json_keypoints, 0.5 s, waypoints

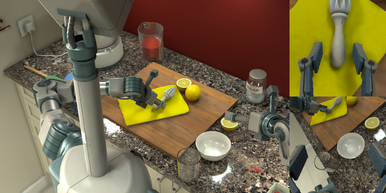R 467 -85 280, 26 85 -46, 83 -45 -35, 96. L 520 347 46, 61 11 -78, 17 -99 0, 50. Camera -338 -589 1126, 50 59 -63, 73 -68 -5
{"right": {"points": [435.9, -186.1, 335.4, 419.4, -58.7, 299.8, 515.2, -110.4, 259.7]}, "left": {"points": [447.1, 334.1, 139.9, 526.2, 312.4, 45.6, 514.6, 381.3, 45.8]}}

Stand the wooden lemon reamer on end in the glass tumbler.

{"right": {"points": [436.0, -186.2, 335.2, 419.5, -58.8, 299.7, 515.4, -110.4, 259.6]}, "left": {"points": [448.0, 334.3, 133.3, 527.2, 312.6, 39.1, 515.6, 381.4, 39.4]}}
